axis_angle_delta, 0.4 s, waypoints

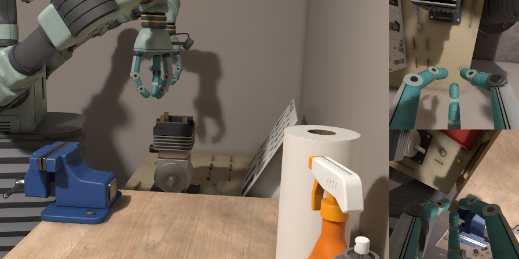R 399 -215 349, 0 0 -100, -25 -97 0, 16, tips 0 -16 147, 14 9 147, -14 8 146. L 475 211 332, 1 0 -100, -93 -36 -1, 24, tips 0 20 146, 17 -10 146, -17 -10 146. Base. Camera 314 -1334 494, 16 97 -21, 99 -16 3

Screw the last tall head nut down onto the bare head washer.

right position: 0.0 0.0 0.0; gripper: 1.7; thumb: 0.0 0.0 0.0; index: 0.0 0.0 0.0; middle: 0.0 0.0 0.0
left position: 2.7 18.2 -0.2; rotation: 0.00 0.00 1.00 21.5; gripper: 2.4; thumb: 0.0 0.0 0.0; index: 0.0 0.0 0.0; middle: 0.0 0.1 0.0
base: 0.0 0.0 0.0
